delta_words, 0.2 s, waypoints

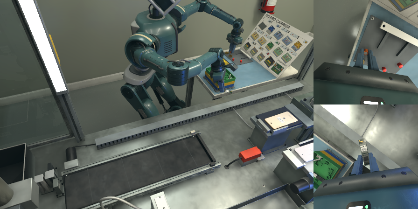R 348 784 939, 31 94 -12, -35 -1 -94, 19. L 561 894 1517, 0 100 -1, 50 -1 -87, 13. Base. Camera 894, -1 69 72, 100 1 0

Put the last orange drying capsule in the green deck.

R right 34 up 1 away 45 ccw 12 close 6 L down 1 close 4 B500500500
